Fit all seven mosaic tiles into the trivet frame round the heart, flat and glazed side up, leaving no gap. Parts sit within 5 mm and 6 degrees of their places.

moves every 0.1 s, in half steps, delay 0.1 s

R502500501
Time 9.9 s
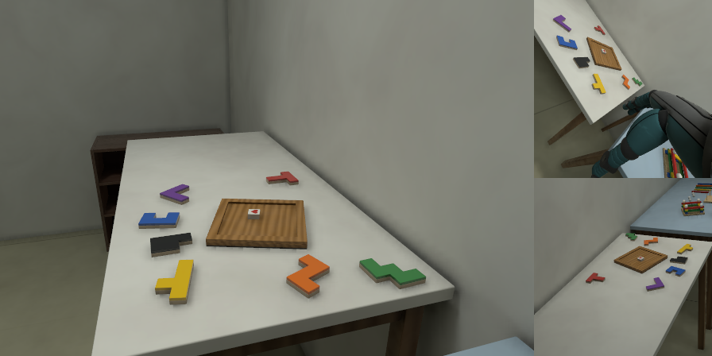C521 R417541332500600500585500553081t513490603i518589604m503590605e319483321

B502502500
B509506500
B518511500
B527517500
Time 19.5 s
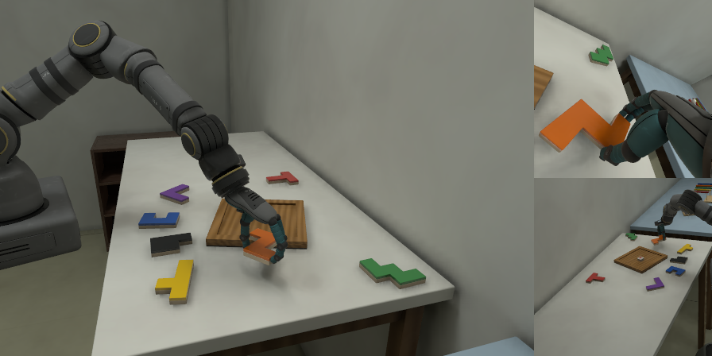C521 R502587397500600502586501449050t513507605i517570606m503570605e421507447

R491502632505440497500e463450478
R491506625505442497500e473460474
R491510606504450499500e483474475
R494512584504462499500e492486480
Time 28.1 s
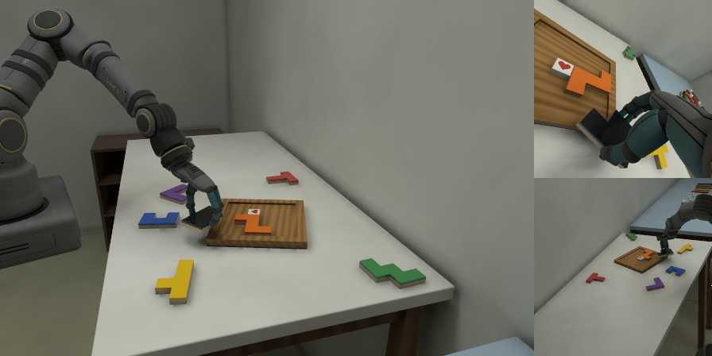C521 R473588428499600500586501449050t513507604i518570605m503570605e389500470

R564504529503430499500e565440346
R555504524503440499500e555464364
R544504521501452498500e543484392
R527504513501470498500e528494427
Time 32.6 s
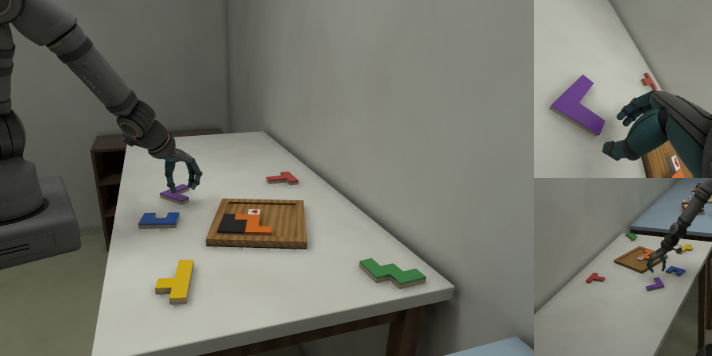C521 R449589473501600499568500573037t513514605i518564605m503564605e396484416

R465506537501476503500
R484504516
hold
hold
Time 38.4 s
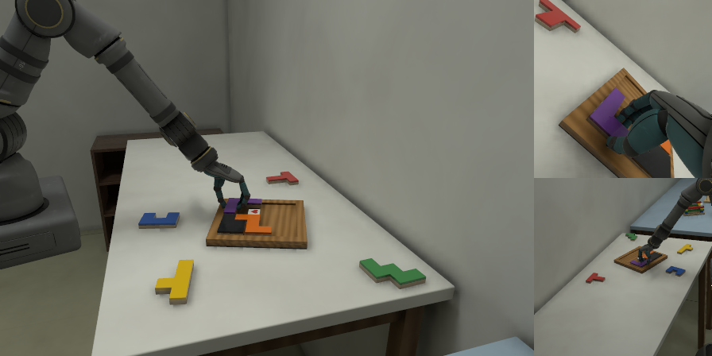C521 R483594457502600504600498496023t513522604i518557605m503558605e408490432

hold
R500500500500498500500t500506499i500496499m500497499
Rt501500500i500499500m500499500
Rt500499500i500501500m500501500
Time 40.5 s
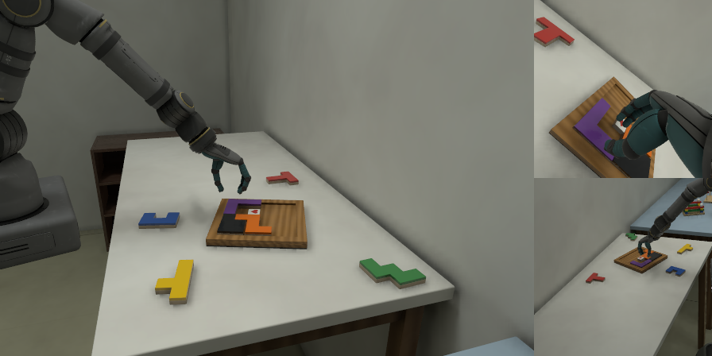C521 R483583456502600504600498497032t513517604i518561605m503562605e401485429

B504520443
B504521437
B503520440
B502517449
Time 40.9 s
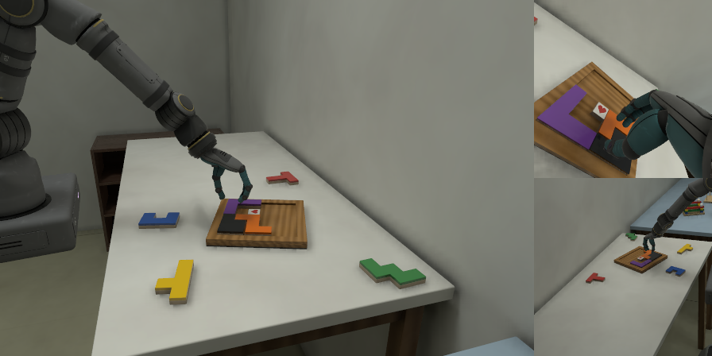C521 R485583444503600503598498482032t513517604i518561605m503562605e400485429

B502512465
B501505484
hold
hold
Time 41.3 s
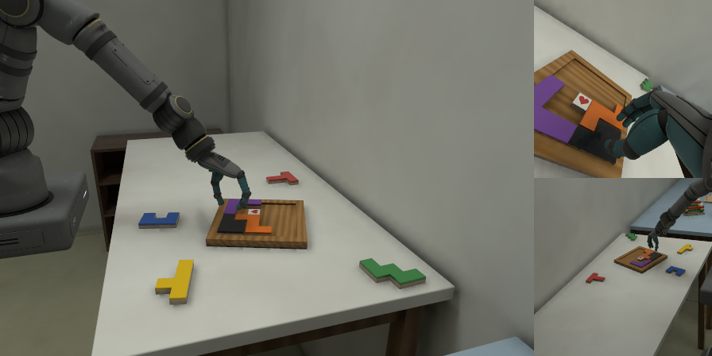C521 R485583435503600503596498471032t513517604i518561605m503562605e399485430

hold
hold
R497504501500504500500t500494500i500506500m501505500
R491510503500510500500t500489500i500511500m501511500
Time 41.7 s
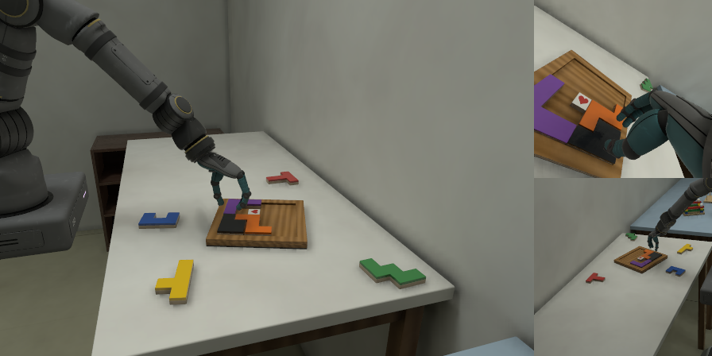C521 R485583435503600503596498471032t513517604i518562605m503562605e399485430

R474518508499526502500t500485500i500515500m500515500
R457524516499542502500
R443520519499556502500
R434514523499562502500
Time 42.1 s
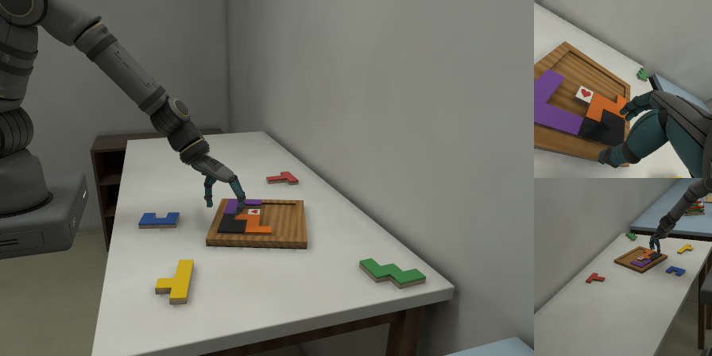C521 R480587437503600503589499455061t513503605i518577605m503577606e399485432

R430506521499566504500
R429502523499566504500
R429500523499568504500
R431500524499568504500
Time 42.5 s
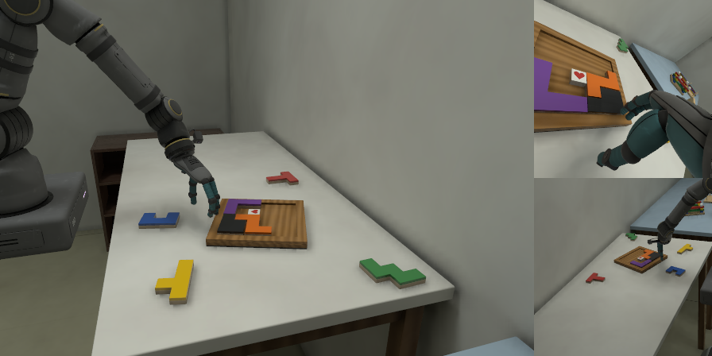C521 R468588441502600501566500424064t513501604i518577605m503578605e397485436

R431504524499568504500
R431508524499566504500
R436512523499564504500
R441514519499558504500
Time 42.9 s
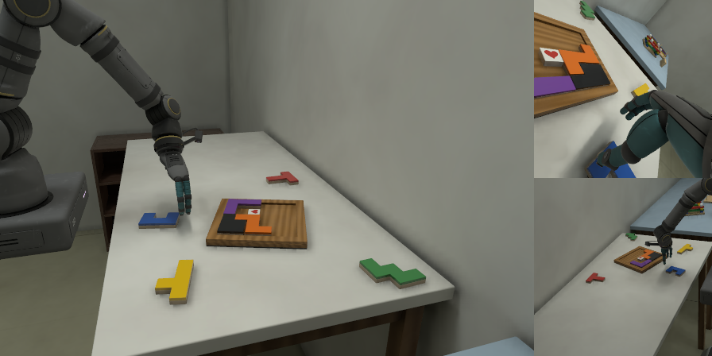C521 R455588445501600500530500405064t513501604i518577605m503578605e398485440

R458512514499542502500
R474508508499526502500
hold
hold
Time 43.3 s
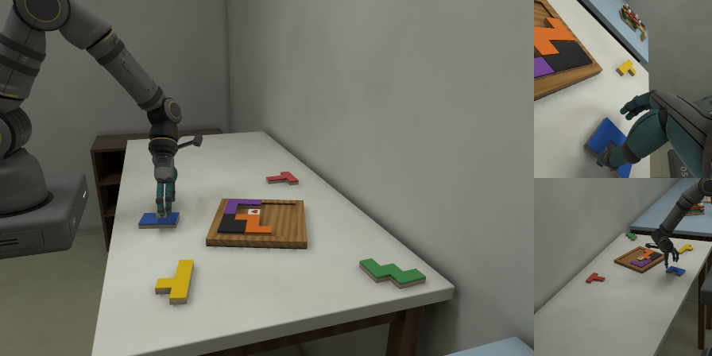C521 R448590447500600499506499400064t513501604i518577605m503578605e400487442

R500500500
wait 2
R501510498502500501500
R501522498
R501534498
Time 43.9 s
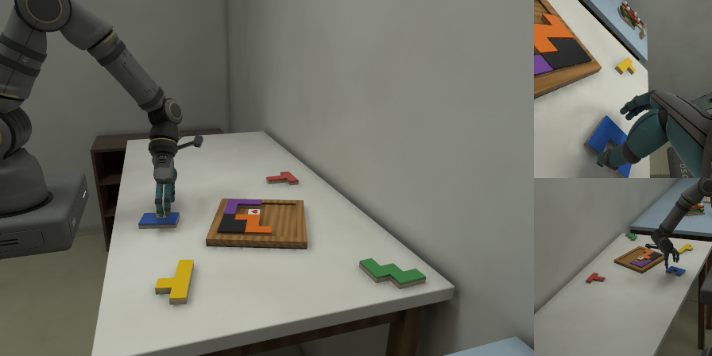C521 R448591447500600500506500400064t513501604i518577605m503578605e401487442

R503536499
R503530499501500498500
R502520501t500503500i500497500m500497500
R500510500t500505500i500495500m500495500
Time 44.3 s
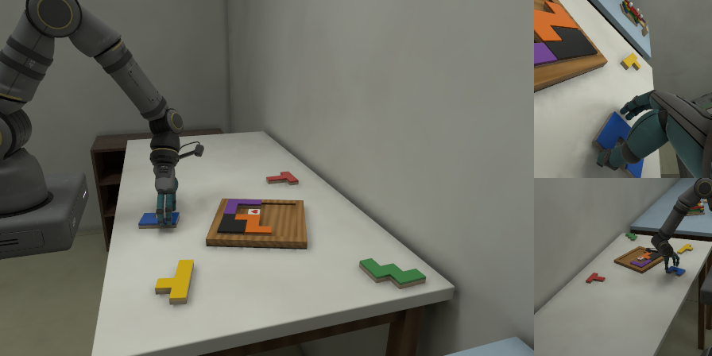C521 R448597447500600500505500400064t513501604i518577605m503578605e404489443

Rt500505500i500495500
Rt500505500i500495500m500495500
Rt500505500i500495500m500495500
Rt499500500i500495500m500495500
Rt500505500i500498500m500499499
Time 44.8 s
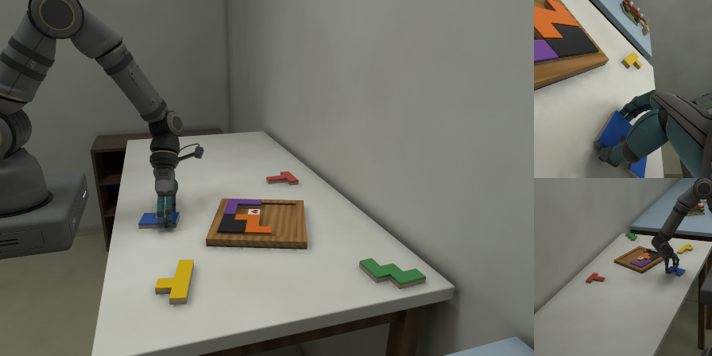C521 R448598447500600500505500400053t513506604i518571605m503572606e405490443

Rt501513500i500494500m500498500
Rt501521498i500491499m500496499
Ri500489499m500495499
Rt501519498i499487499m500493499
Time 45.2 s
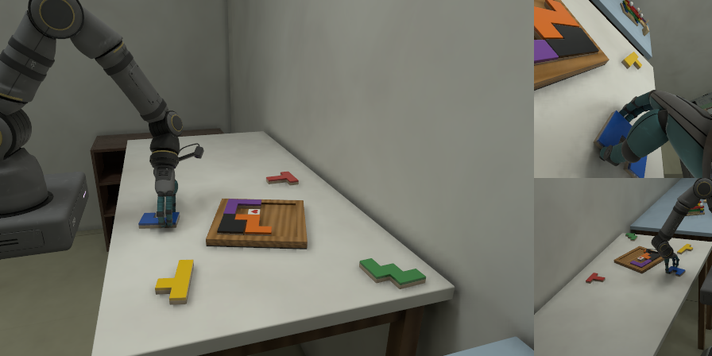C521 R448598447500600500505500400051t513507605i518571605m503571605e405490443

R501494498m500492499
R501484498
R503466499500496500500
R506450500500488500500
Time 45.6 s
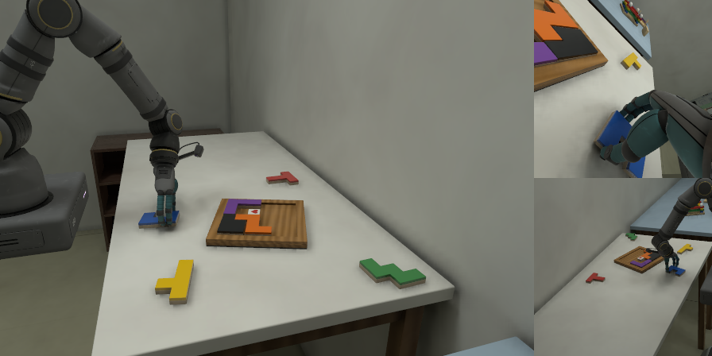C521 R448596447500600500505500400050t513508605i517570605m503571605e404489443

R514448502500472500500
R522454503500454500500
R530470504500440500500
R535484503498430499500
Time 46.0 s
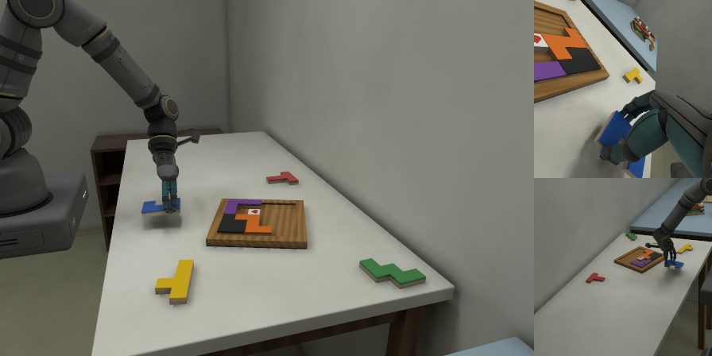C521 R451588448501600501524500403050t513508605i517570605m503571605e398485441

R536494505499428497500
R537498503499426497500
R537500503499426497500
R537500503498426499500
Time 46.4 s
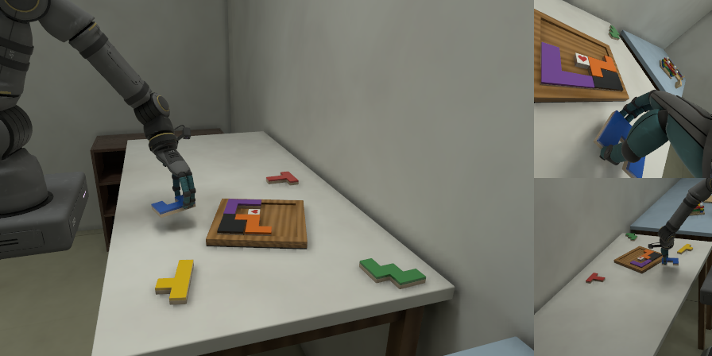C521 R457587448501600500563499422050t513508605i517570605m503571605e393483439

R536500505498426499500
R536498505500426500500
R534498505501426498500
R537498503499426497500
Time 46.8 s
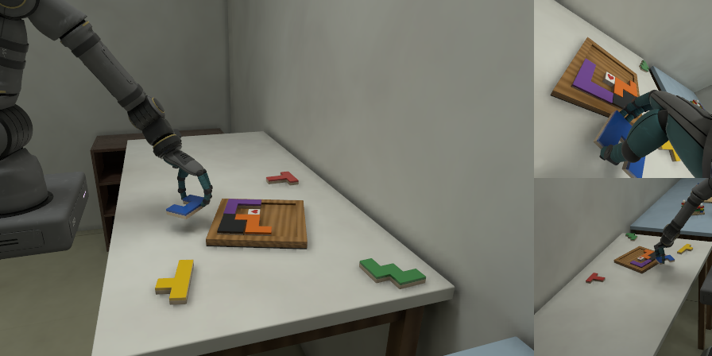C521 R463587449502600500591498458050t513508605i517570605m503571605e390482437

R537498503499426497500
R538498506499426497500
R537500503498426499500
R534502505497426501500
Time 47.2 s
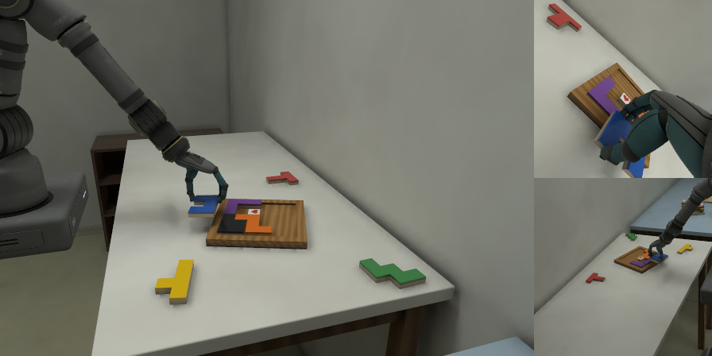C521 R470587450503600500600497501050t513508605i517570605m503571605e391482435

R535500503496426499500
R539496504499426497500
R541492505499426496500
R541494505499426496500
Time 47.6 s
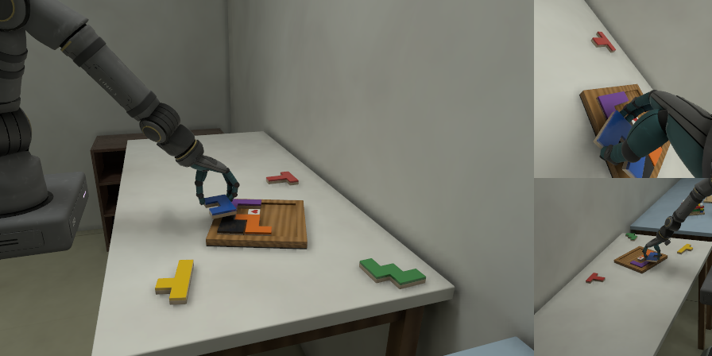C521 R475588451503600500589498545050t513508605i517570605m503571605e398486421

R539496504499426497500
R539498504497426497500
R538500506496426499500e552556469
R538500506496426499500t500519497i500488499m501493499e555558480
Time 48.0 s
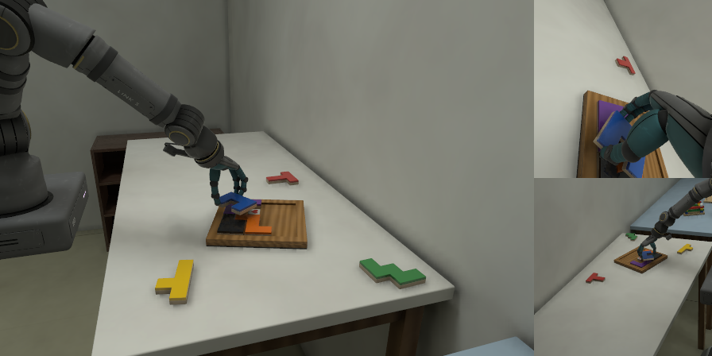C521 R482587452505600500561497579050t513508605i517570605m503571605e405495409

R536504505496426499500e558562489
R534506505497428497500e558564498
R528510503499440497500
R522512503498454499500
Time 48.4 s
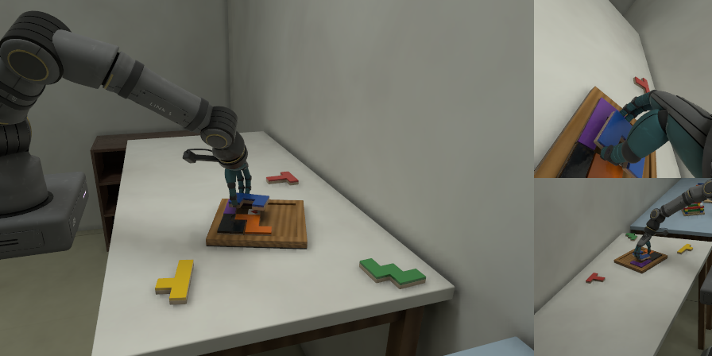C521 R489588453506600500521499598050t512508604i518570605m504571606e415505406

R512510502498472499500
R506506502
hold
hold
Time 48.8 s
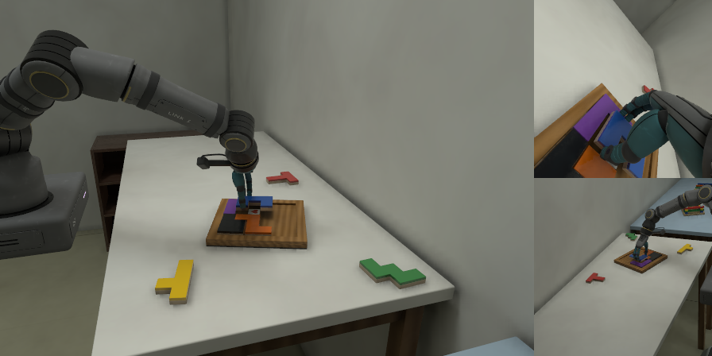C521 R491590453506600500504500600050t512508604i518570605m504571606e421512407

R502498501500500500500
hold
R500498500
hold
R498498499500502500500
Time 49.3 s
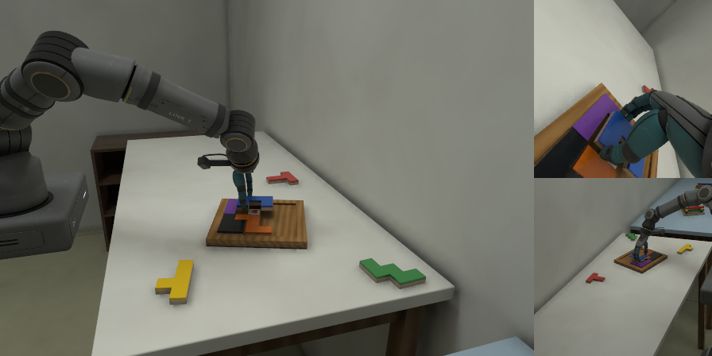C521 R491590453506600500504500600050t512508604i518570605m504571606e421512407

R499500497502506501500
R499504497
R499508497
R500512500
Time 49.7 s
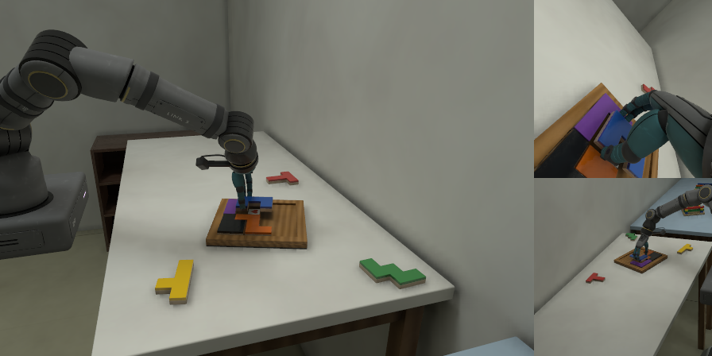C521 R491590453506600501506499600050t512508604i518570605m504571606e420512407

R500512500
R499510502
R499506502t502519498i500488499m500493499
hold
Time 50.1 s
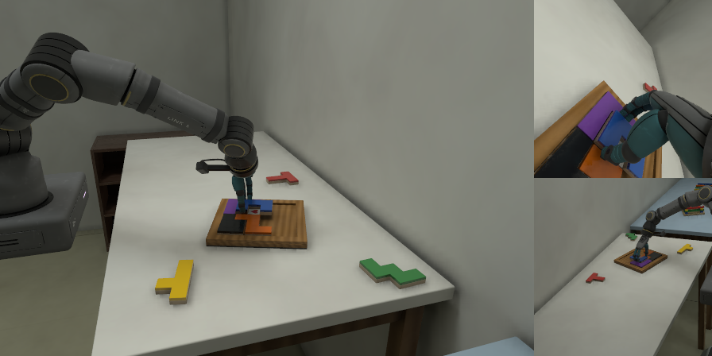C521 R491592453506600501507499600050t512508604i518570605m504571606e421513407

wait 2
R499500497t501514499i500491499m500495499
R499500497500498500500t500505500i500497500m500498500
Rt500499500i500501500m500501500
Rt500499500i500501500m500501500
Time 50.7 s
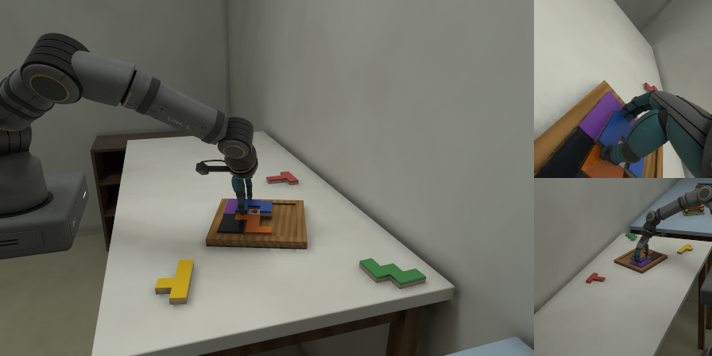C521 R490593453506600501506499600051t513507605i518570605m504571606e421513406

Rt500498500i500502500m500502500
R500498500t500498500i500502500m500503500
R500492500t500495500i500505500m500504500
R500482500t500496500i500503500
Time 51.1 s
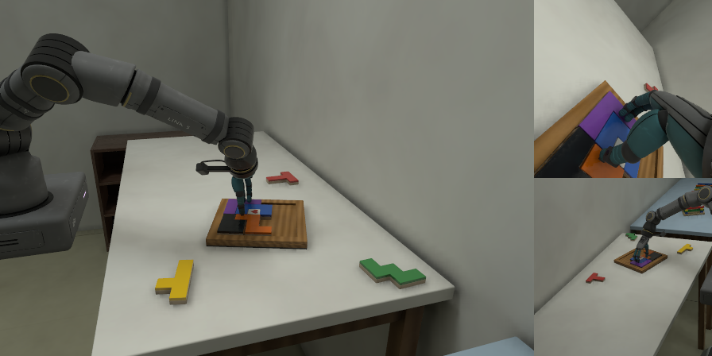C521 R490593453506600501506499600055t513505605i518573605m504573606e421513407

R500464500t500498500
R500450500
R500446500
R500452500
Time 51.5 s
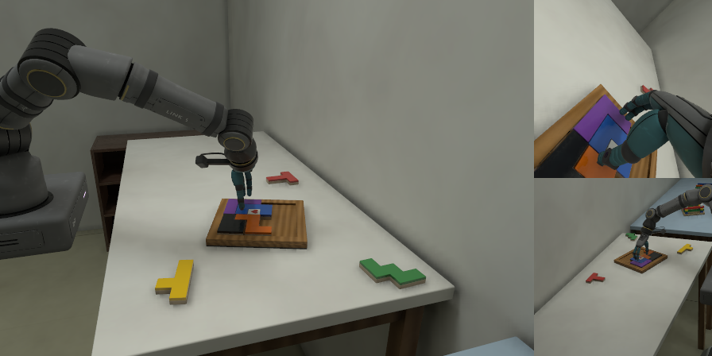C521 R490588453506600501506499600062t513502605i518576605m503577606e420511407

R503470499t500501500
hold
hold
R500500500
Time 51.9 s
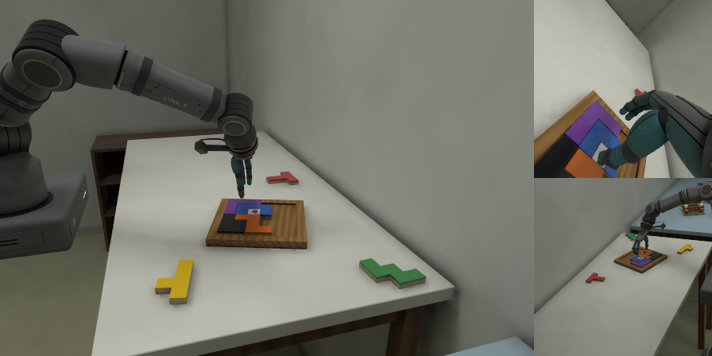C521 R490581453506600501506499600061t513502605i518576605m503577606e418508408

hold
R500498500
R500488500e501490498
R500472500e501474498
R500456500e500458500
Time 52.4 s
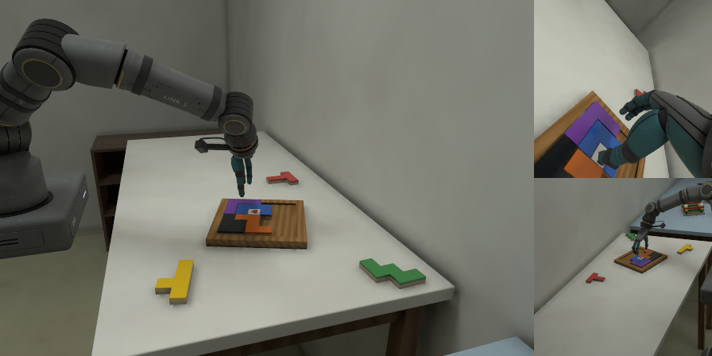C521 R491580453506600501506499600061t513503605i518576605m503577606e418508408

R500452500e500452500
R500460500e500458500
R500476500e500474500
hold
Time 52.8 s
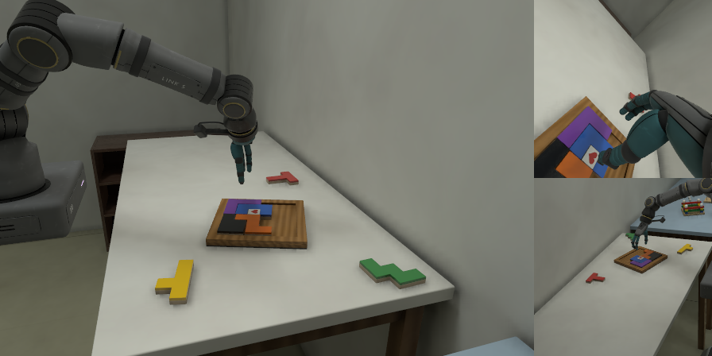C521 R490573453506600501506499600061t513503605i518576605m503577606e418500407

hold
hold
B504500500
B515499499
B531499499
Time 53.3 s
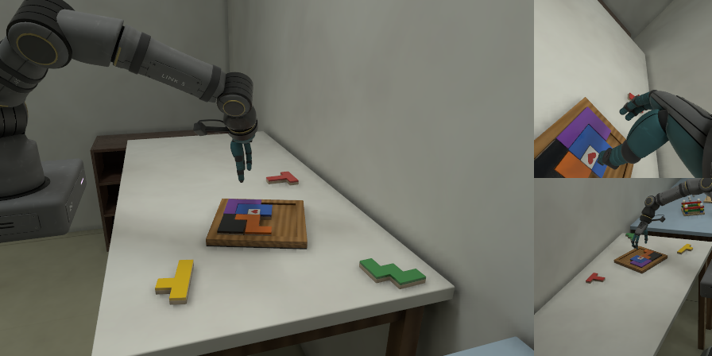C521 R491572453506600501506499600061t513503605i518576605m503577606e419499408

B545498499
B554498499
B557497499
B553498499
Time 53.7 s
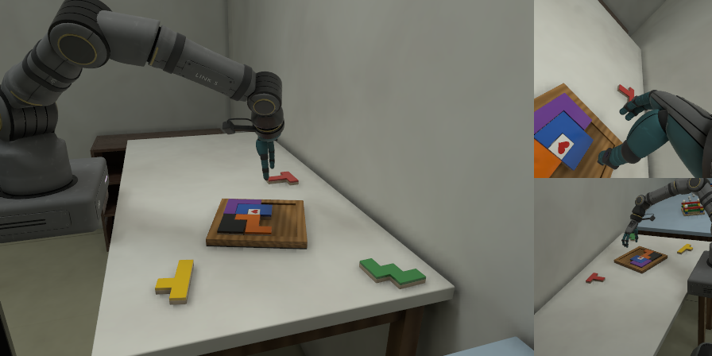C521 R507572457506600501506499600061t513503605i518576605m503577606e435499412

B543498499
B529499499
hold
hold
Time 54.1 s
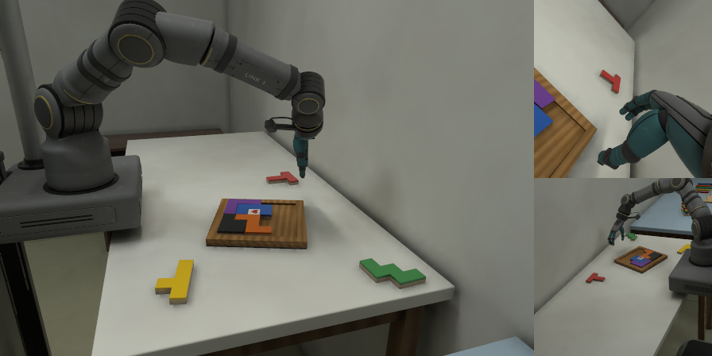C521 R525573461505600501506499600061t513503605i518576605m503577606e453499416

hold
hold
hold
hold
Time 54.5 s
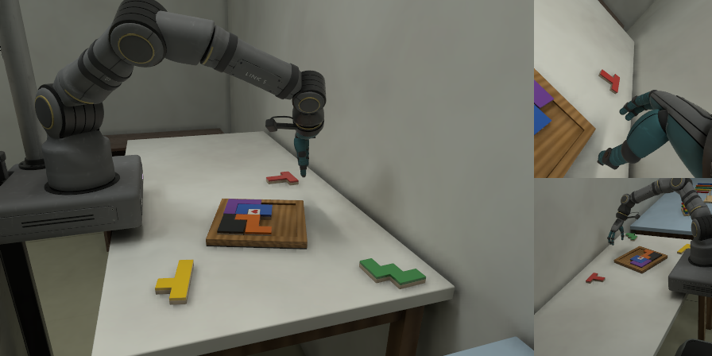C521 R525572461506600501506499600061t513503605i518576605m503577606e453499416

hold
R500502506500504500500t500503500i500498500m500497500
R499506515500510500500t500508500i500492500m500492500
R498514537502524501500t500512500i500488500m500488500
R495522559501540503500t500502500i500499500m500500499
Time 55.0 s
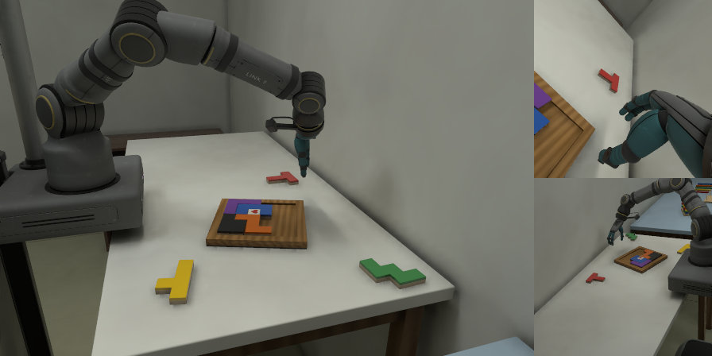C521 R525573462506600500509499600056t513505605i518573605m503574606e453499416

R494526582503554503500t500508499i499496499m500498499
R493528592503560503500t500502500i500496500m500496500
R494528597503564503500t500504500i500495500m500495500
R494528597501564503500t500499500i500500501m500498500
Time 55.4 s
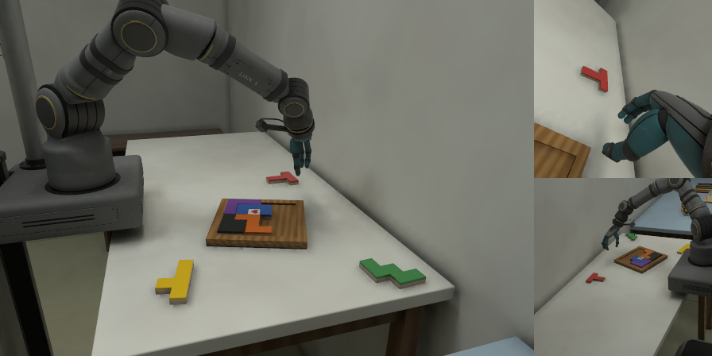C521 R525576472504600500531498595043t513513604i518567605m503569605e452495422

R494528597501566503500t500508499i500496499m500499499
R496530597501566503500t500501500i500499500m500498500
R496532597501566503500t500505500i500496499
R496536597501564503500t500497500i500501500
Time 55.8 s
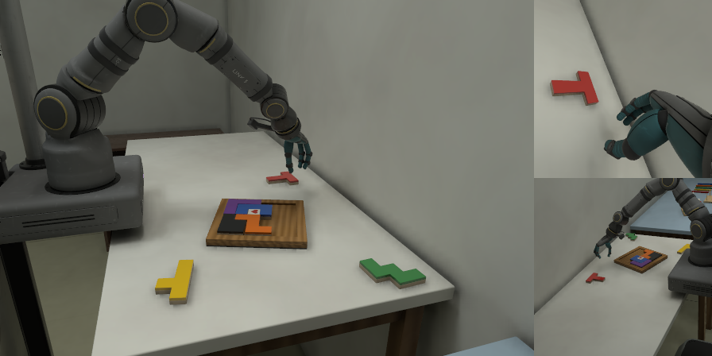C521 R523583491501600500569499572033t513518604i518562605m504565605e452490439

R495536593499562502500t500498500
R496532583500556500500
R499520563499540497500
R500508540499526497500
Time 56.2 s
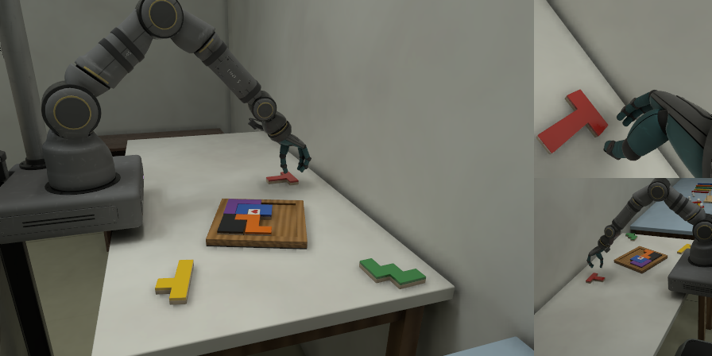C521 R522589507499600500591501542035t513516604i518563605m504563605e446492468

hold
hold
hold
hold
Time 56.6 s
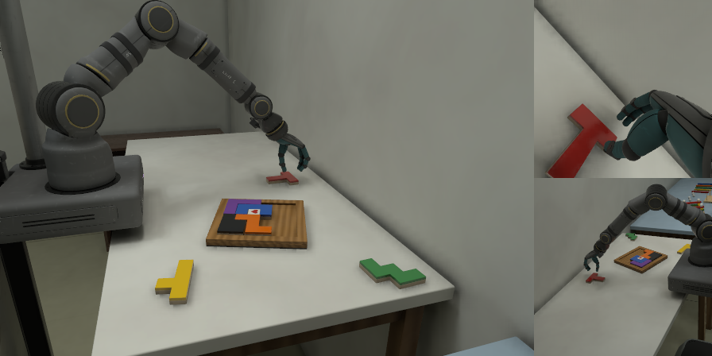C521 R522590512500600500595500531035t513515604i518563605m504563605e441495479

hold
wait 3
R499510497
R499522496
R499534496
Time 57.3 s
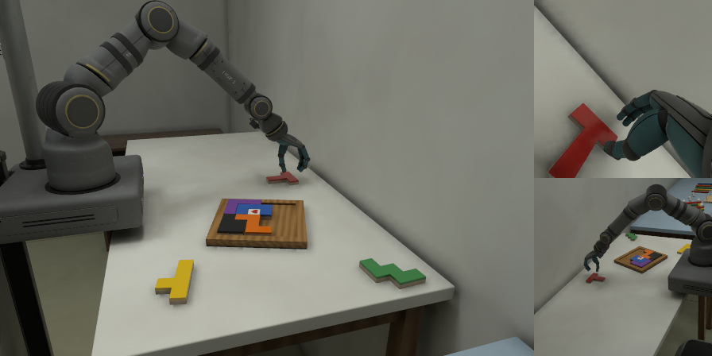C521 R522591512500600500595500531035t513515604i518563605m504563605e441495479

R501536498
R501530498
R501520498t500502500i500498500m500497500
R500510500t500505500i500496500m500495500
